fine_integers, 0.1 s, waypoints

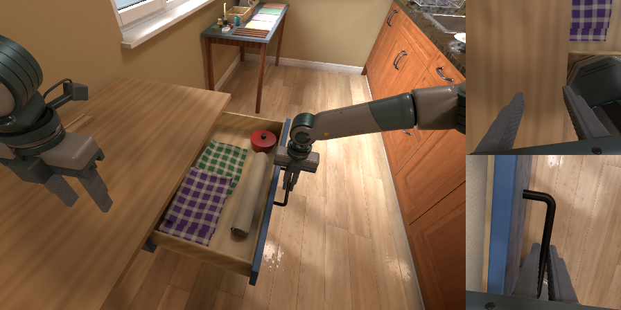R 570 -250 752, -1 -1 -100, -39 -92 1, 12. L 389 249 1019, 3 8 -100, -22 -97 -9, 60. Base. Head -6 46. Camera 134 -9 1383, 69 -7 -72, -10 -100 0
56954,-24978,75161,30689,-6191,-116,1182,38868,24924,101869,-30360,3461,-328,5972,0,0,0,-987,7982

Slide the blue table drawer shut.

58435,-21644,75163,30763,-6316,7,191,38911,24962,101829,-30366,3461,-325,5972,19,1,-11,-987,7939
